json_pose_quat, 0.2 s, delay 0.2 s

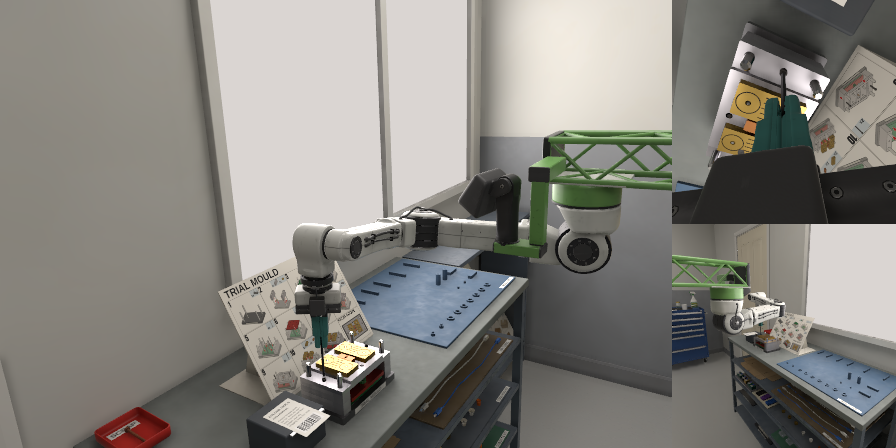R 762 440 179, 0 1 -100, 83 55 1, 4. Base. Camera 116 1240 717, 57 -78 -26, -81 -58 -6
{"arm": {"position": [0.762, 0.440, 0.179], "rotation": [0.001, -0.474, -0.881, -0.004], "gripper": 0.004}, "base": [0.000, 0.000, 0.000]}

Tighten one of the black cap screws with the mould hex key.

{"arm": {"position": [0.763, 0.440, 0.178], "rotation": [0.002, -0.007, -1.000, -0.002], "gripper": 0.000}}
